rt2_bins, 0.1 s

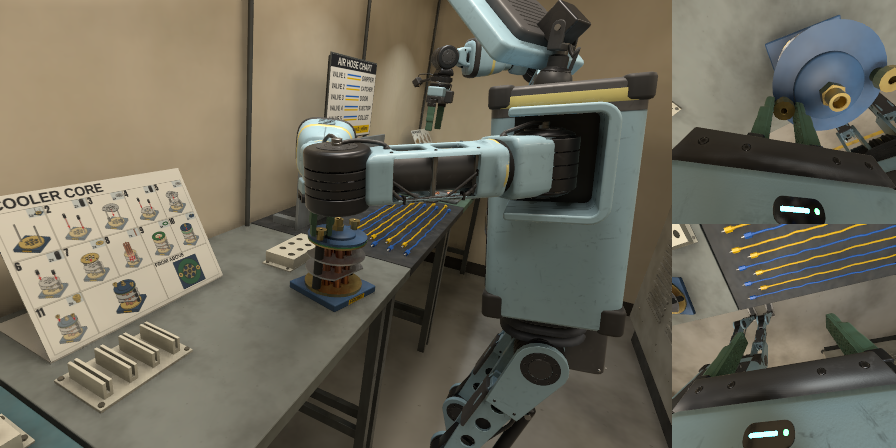R 339 -369 406, 0 0 -100, 0 -100 0, 110. L 429 196 178, 0 -1 -100, -72 -69 0, 27. Base. Camera 26 965 493, 41 -86 -32, -89 -45 9

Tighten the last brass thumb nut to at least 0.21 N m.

0 128 128 128 128 128 128 0 128 128 128 127 129 115 222 128 128 128
